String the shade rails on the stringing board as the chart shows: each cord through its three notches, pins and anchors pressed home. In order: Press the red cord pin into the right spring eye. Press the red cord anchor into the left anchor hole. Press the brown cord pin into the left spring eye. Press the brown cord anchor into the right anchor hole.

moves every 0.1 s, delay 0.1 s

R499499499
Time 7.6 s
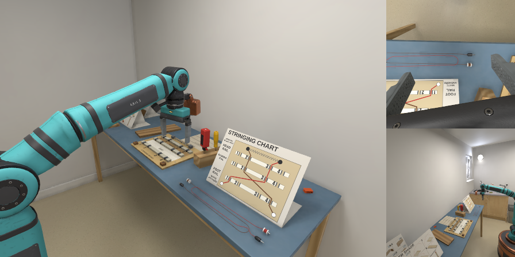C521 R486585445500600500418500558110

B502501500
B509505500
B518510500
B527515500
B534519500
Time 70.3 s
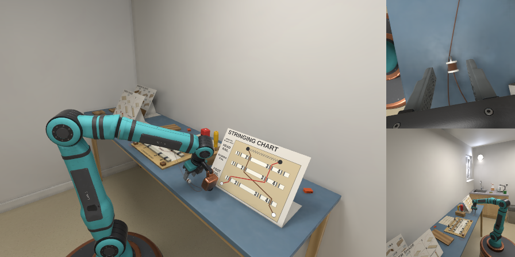C521 R500656484472590533576500565045

hold
R498499500
hold
R498499501
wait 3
R499508500500501500487
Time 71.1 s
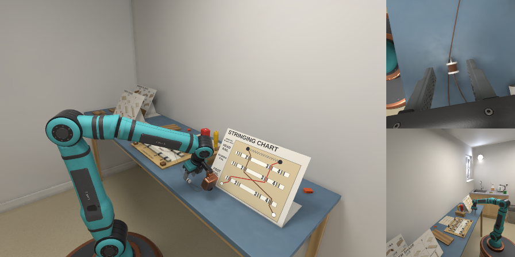C521 R499656485472590532576500565045

R500516500499501500483
R500521500
R500519500
R499513500
hold
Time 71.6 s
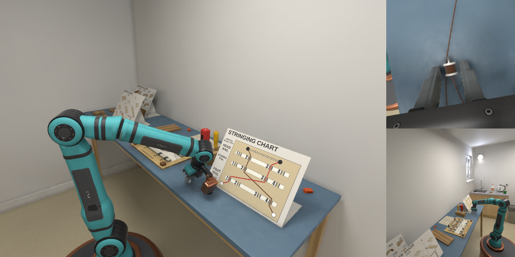C521 R499663485472590532576501565028

hold
hold
R499499499500500499472
hold
hold
hold
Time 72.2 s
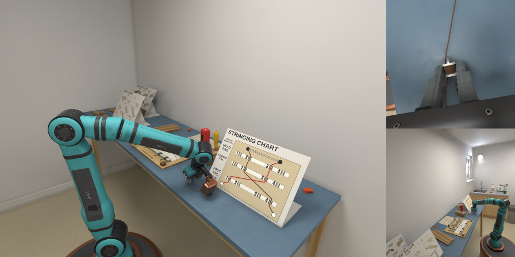C521 R500664485473591532576500565017

hold
hold
R499493500
R499485500
R498469503
R496456507501499498500
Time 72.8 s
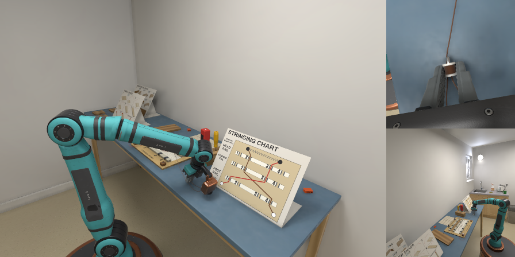C521 R499661485473591532576500565017

R490444516501495494500
R485437525502491488500
R479433535502487482500
R475433543502484478500
R473433548502482476500
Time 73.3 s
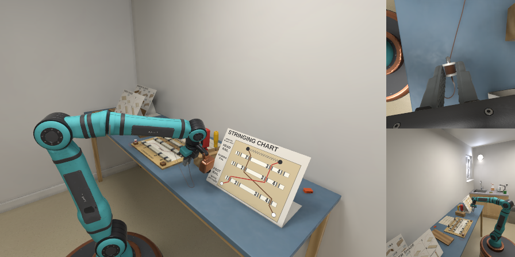C521 R495638494482593531568489572017

R473433551502481476500
R475433552501481476500
R477433553501482476500
R479433555501483477500
R482432557502483478500
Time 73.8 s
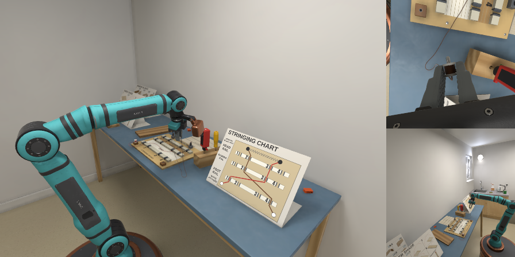C521 R484612514507595530540470586017

R486432559502484479500
R490432560503485480500
R493433562504486481500
R496433563504487482500
R499434564505487484500
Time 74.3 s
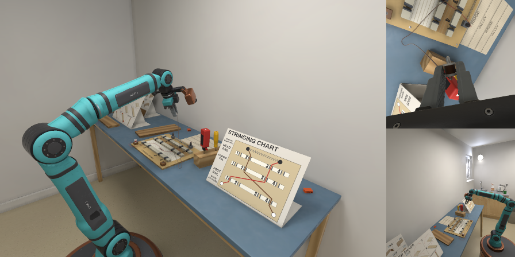C521 R479585537526589537511459591017

R502435565506488485500
R504436565508489486500
R506437565509490486500
R507437565509491487500
R508437565510491487500
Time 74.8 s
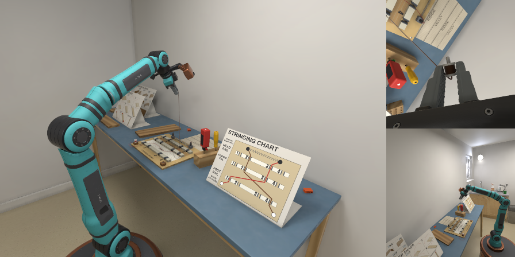C521 R479559563536579549488452587017

R508437563509492487500
R508436560509492485500
R506434557508492483500
R505432553508492480500
R504429549506493475500
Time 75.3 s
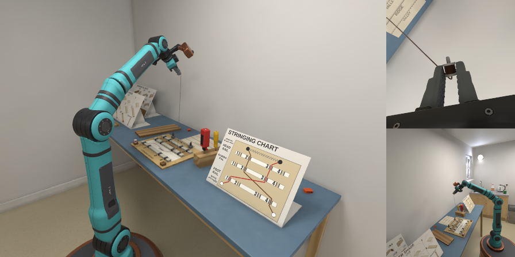C521 R480533587544565562468447578017

R504426544505494471500
R503422540503496465500
R502420535501497461500
R501420530498499458500
R501422525497501458500
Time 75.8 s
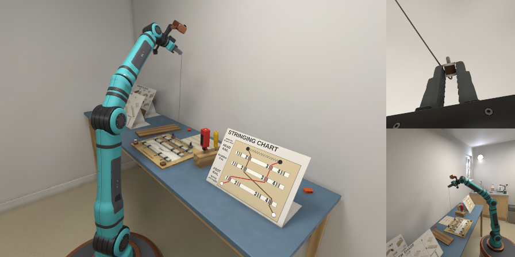C521 R481504604562539569443463573017

R501430521496503462500
R500440517497504467500
R500454513497503474500
R499467510498503481500
R500480506
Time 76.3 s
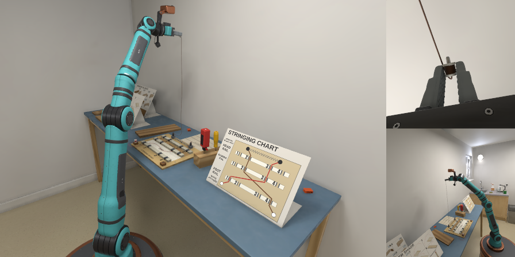C521 R480479612575509566435495575017

R500491505500501494500
R500496503
R500498502
hold
hold
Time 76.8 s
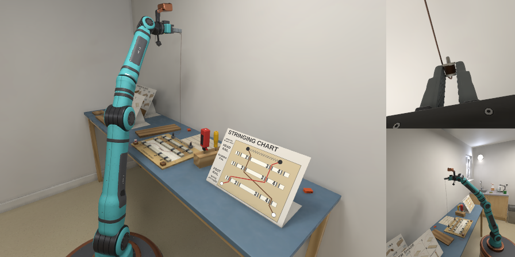C521 R480475614576503565435500576017

hold
hold
hold
hold
R501499497
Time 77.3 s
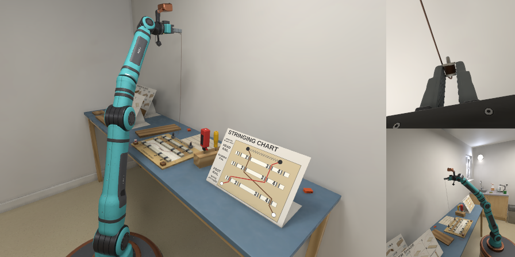C521 R480476615576503565435500576017

R501499496
hold
hold
hold
hold
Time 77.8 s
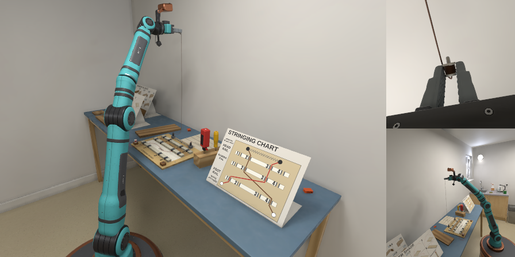C521 R480476614576503565435500576017

hold
hold
hold
hold
hold
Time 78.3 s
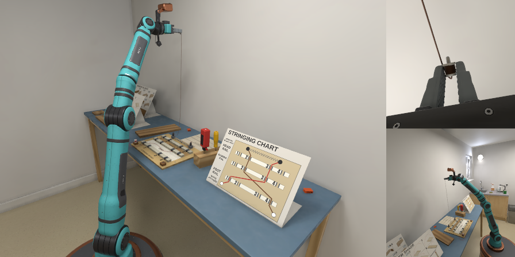C521 R480476614576503565435500576017

hold
hold
hold
hold
hold
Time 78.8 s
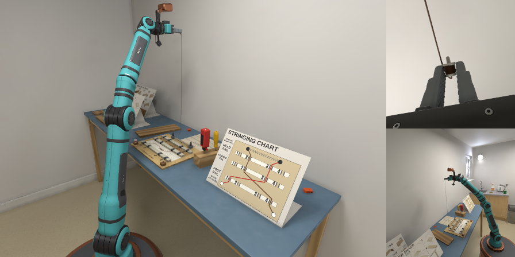C521 R480476614576503565435500576017

hold
hold
hold
hold
hold
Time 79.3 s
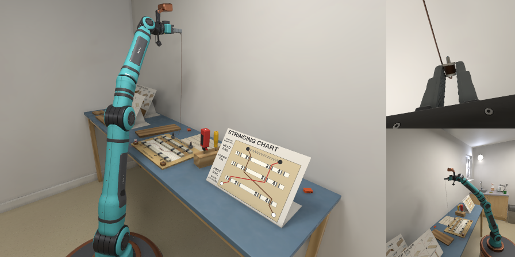C521 R480476614576503565435500576017

hold
hold
hold
hold
hold
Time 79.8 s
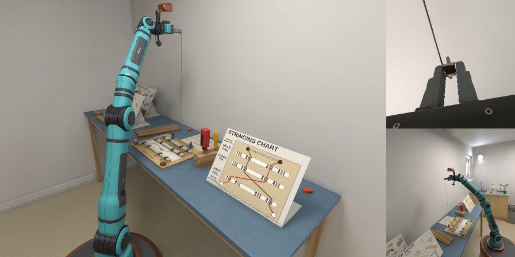C521 R480476614576503565435500576017

hold
hold
hold
R497498495
R493499492
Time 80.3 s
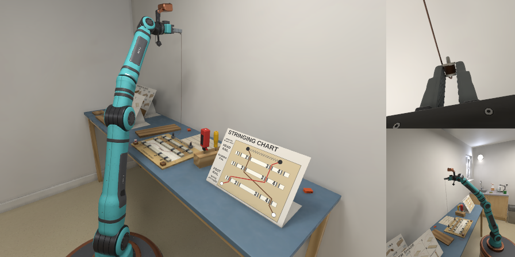C521 R480476614576503565435500576017

R489498489
R488498488
R487499487499500502500
R486501487498500503500
R484502487496500504500
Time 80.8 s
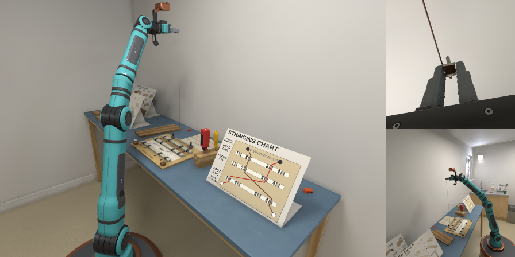C521 R476476611576504565435499576017

R482502485496500505500
R481501485495500506500
R481502485495500506500
R481502487495500506500
R482503488495500506500
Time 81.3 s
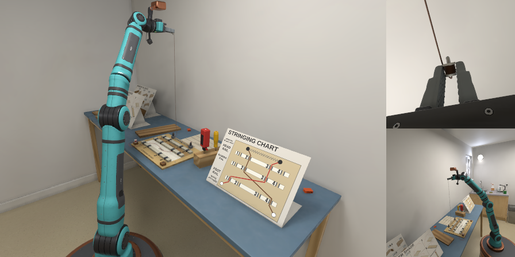C521 R469477606576514564435500576017

R482503489495500506500
R482506490495500507500
R481515491493501509500
R480525491492501511500
R480532491491500512500
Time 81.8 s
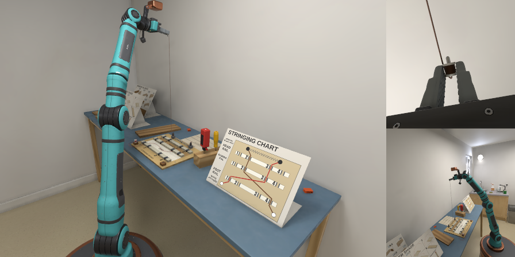C521 R461480602574526562435500576017

R480535490491500512500
R482532491491500511500
R483528493492500510500
R483523495493500510500
R483519494493500509500
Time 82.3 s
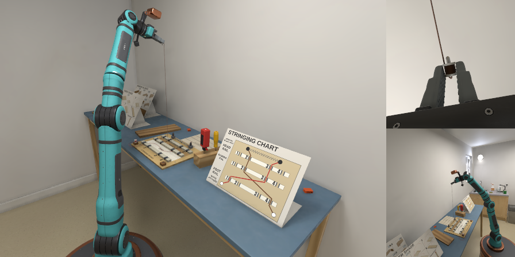C521 R454494599569543558436500577017

R481515491493500509500
R479513489493500508500
R478512487494500508500
R476512485494500508500
R476511483494500508500
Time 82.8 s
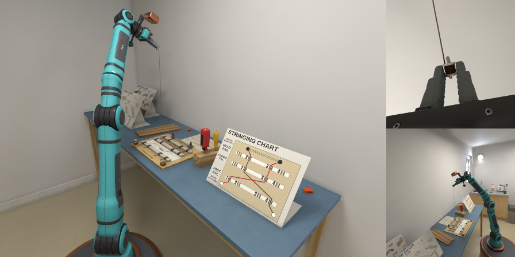C521 R446500596563556553436500577017

R477511481493500509500
R480512480493500509500
R483514479493500510500
R488520477492500511500
R493527476491500512500
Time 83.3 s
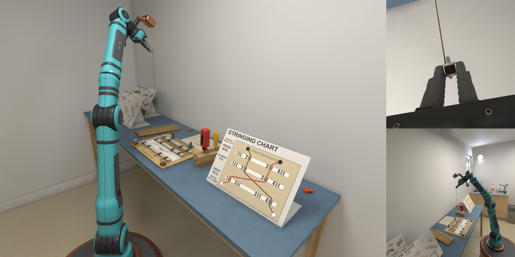C521 R437506589556568547436500576017

R499533475490500513500
R504537475489500514500
R508535474490500513500
R513533474491500512500
R518529472492500510500
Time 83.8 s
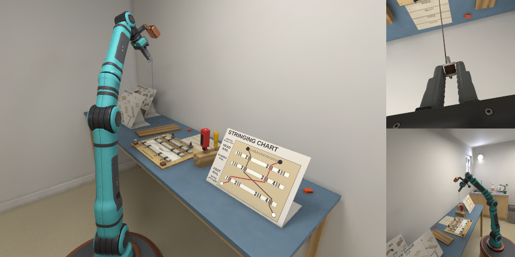C521 R438519580543583536436500576017

R523527472493500509500
R529526471494500508500
R535526470494500507500
R539530469495500506500
R540536470
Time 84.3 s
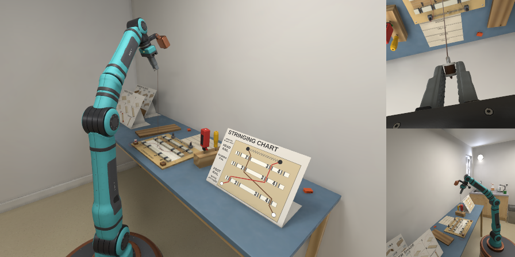C521 R449531570533590528435500576017

R538541470498500503500
R534544469
R529545470499500501500
R524545470499500501500
R517542471
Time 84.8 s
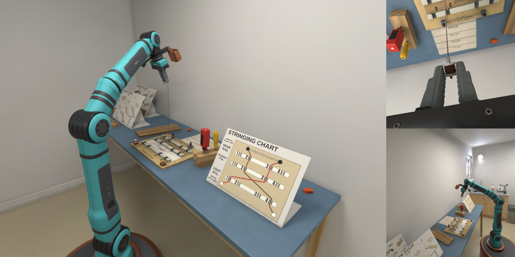C521 R464548559529592525435500576017

R512538470499500501500
R505531471
R499525471
R491523472
R484525472
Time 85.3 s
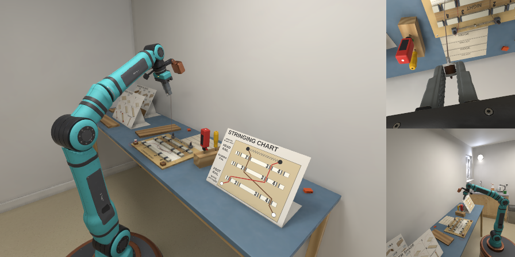C521 R468562548528593524435500576017

R478528472
R474532473
R471534474
R469535475
R468535477
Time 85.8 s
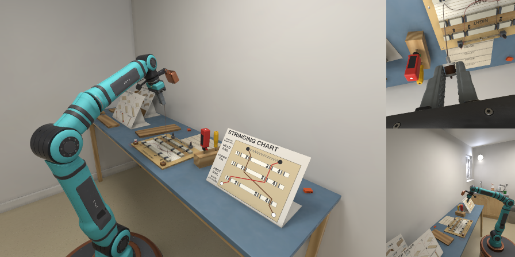C521 R460575537529593524435500576017

R470534479
R473532481
R476529483
R479522486
R483515489
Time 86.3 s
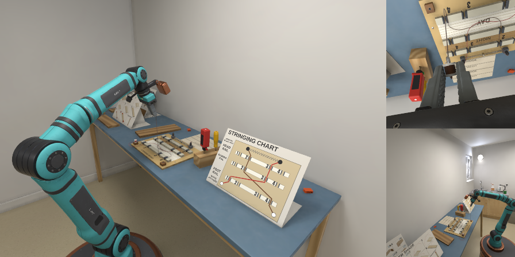C521 R449588529529593524435500576017

R487508491
R491504494
hold
R497500498
hold
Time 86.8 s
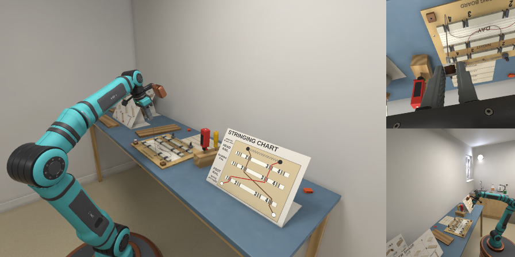C521 R445591526528593524435500576017

hold
hold
hold
R499499500
R498499501
